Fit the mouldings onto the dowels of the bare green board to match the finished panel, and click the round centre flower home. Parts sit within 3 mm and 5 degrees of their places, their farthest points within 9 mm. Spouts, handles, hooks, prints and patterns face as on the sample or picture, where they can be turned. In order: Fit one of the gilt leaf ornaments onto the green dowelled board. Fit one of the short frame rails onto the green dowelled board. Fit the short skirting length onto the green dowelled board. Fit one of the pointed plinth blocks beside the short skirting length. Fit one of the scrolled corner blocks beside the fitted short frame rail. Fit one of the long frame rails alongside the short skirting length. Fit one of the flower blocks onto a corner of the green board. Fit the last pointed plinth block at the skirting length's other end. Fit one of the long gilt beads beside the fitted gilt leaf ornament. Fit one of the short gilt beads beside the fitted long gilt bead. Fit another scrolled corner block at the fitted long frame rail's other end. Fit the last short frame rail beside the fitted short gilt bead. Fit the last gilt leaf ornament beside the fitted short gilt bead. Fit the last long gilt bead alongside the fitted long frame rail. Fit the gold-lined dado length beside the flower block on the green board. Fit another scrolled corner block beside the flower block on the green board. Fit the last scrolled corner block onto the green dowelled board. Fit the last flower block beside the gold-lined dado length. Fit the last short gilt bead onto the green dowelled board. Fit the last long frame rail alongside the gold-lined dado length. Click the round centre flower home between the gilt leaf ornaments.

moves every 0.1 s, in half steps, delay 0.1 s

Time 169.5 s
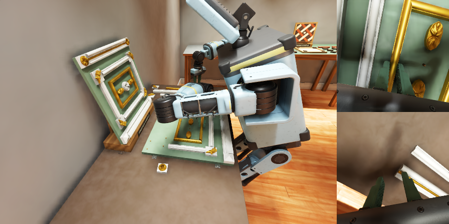C533 R552634558499600500420500440036e624558579 L543648439496598479403501523015e494587393

L500510500
L500512502
L500514502
L500512500
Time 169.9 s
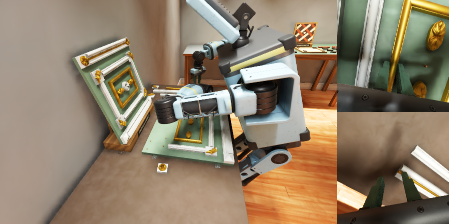C533 R552634558499600500420500440036e624558579 L543650439496598479403501523016e494588393

L500512500
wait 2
R500500500 L498506500
L498502500500500500519
L498500500
hold
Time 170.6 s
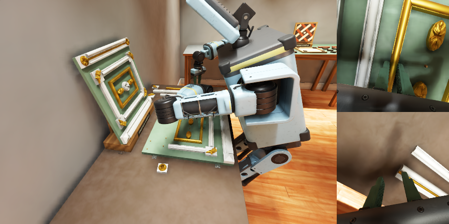C533 R552635558499600500420500440036e624558579 L542650439496598479403501522021e494588393

hold
R498500500500498500527 L500498500
R486500504500494500500 L500488500
R471500506500486500500 L500478500
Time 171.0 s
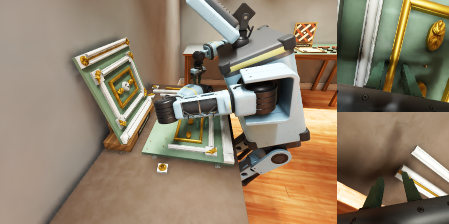C533 R552634558499600500420500440043e624558579 L542650439496598479403501523034e494588393

R451500511500476500500 L500468500
R433500515500468500500 L498462498
R416504519500462500500 L487458490
R404506523500456500500 L473458479502500500500
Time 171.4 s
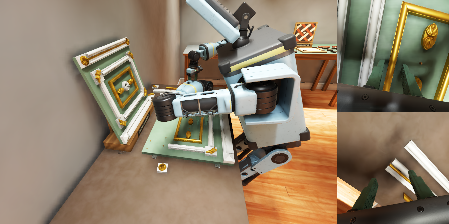C533 R542634561499600500431500427063e616566581 L542644439496598479403501523034e494584393

R400510523500452500500e409556502 L457470463504500499500
R402514521500452502500 L443482449504500499500
R410520520502458502500 L431486435504500499500
R425530516502464500500 L423486423506500497500
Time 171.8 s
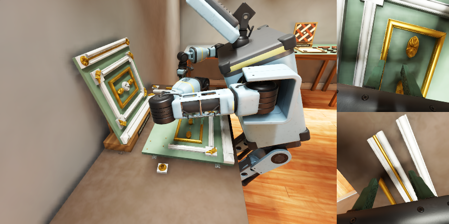C533 R521636565499600500460500408063e597578582 L533637432496598481403501523034e491579379

R445536513500474500500 L424486415506500497500
R463540509500482502500 L430488411506500499500
R482542504500490502500 L437490407506500499500e548478360
R494540503 L443492403506500499500e561478367
